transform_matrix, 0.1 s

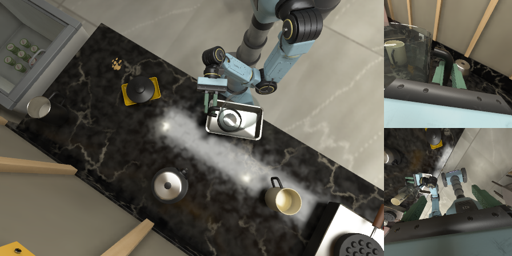R 350 68 702, 0 0 -100, 0 -100 0, 110. L 353 399 320, 28 94 -17, 96 -28 3, 18. Camera 467 641 1199, -4 -21 -98, -98 21 -1
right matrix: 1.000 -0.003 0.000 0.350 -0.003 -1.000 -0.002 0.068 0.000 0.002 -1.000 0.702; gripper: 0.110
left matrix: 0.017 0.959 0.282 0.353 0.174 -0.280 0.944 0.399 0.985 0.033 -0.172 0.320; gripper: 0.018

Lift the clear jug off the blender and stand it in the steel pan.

right matrix: 1.000 -0.003 0.001 0.350 -0.003 -1.000 -0.001 0.068 0.001 0.001 -1.000 0.702
left matrix: 0.022 0.975 0.221 0.325 0.163 -0.222 0.961 0.383 0.986 0.015 -0.164 0.283; gripper: 0.000
